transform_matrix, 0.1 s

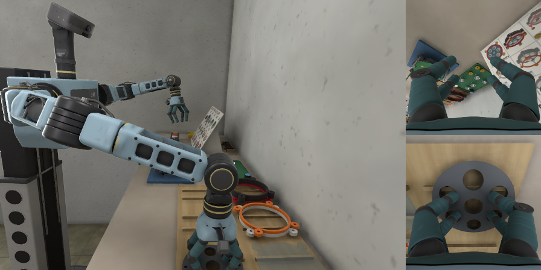R 586 -429 30, 0 0 -100, -100 -8 0, 42, tips 19 -29 130, 19 29 131, -19 30 131, -19 -30 131. L 435 409 213, 19 -17 -97, 66 75 0, 53, tips 18 35 131, 19 -35 131, -19 -34 131, -19 34 131. Base. Camera 535 -846 422, 3 97 -23, 100 -2 5
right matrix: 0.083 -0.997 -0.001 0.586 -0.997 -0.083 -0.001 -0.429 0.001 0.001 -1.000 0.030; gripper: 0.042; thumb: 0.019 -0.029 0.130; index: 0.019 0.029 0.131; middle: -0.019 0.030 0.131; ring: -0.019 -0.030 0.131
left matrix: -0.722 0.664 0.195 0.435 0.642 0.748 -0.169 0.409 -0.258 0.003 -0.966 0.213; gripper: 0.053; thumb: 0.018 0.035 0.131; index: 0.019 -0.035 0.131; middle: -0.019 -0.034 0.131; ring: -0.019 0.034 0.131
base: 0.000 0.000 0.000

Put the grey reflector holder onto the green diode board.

right matrix: 0.083 -0.997 0.000 0.586 -0.997 -0.083 -0.001 -0.429 0.001 0.000 -1.000 0.034; gripper: 0.027; thumb: 0.019 -0.018 0.128; index: 0.019 0.012 0.126; middle: -0.019 0.011 0.126; ring: -0.019 -0.011 0.126
left thumb: 0.018 0.034 0.131; ring: -0.019 0.033 0.131
base: 0.000 0.000 0.001
